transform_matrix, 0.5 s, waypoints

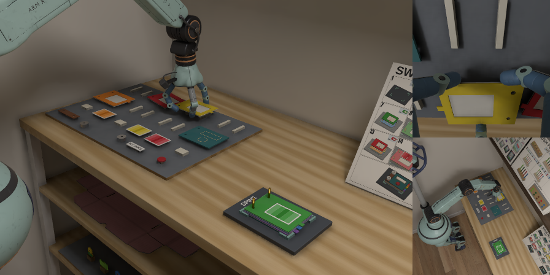R 617 55 33, 7 -1 -100, 46 89 3, 84, tips 0 -37 137, 33 16 137, -67 38 147. Base. Camera -264 -878 580, 64 62 -44, 70 -71 2
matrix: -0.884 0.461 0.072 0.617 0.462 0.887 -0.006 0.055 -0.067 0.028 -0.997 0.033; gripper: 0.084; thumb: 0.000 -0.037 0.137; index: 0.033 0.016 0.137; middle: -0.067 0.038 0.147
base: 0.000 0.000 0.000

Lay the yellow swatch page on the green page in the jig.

matrix: -0.881 0.469 0.065 0.616 0.470 0.883 -0.002 0.054 -0.058 0.029 -0.998 0.046; gripper: 0.070; thumb: 0.000 -0.035 0.136; index: 0.031 0.018 0.136; middle: -0.053 0.029 0.151
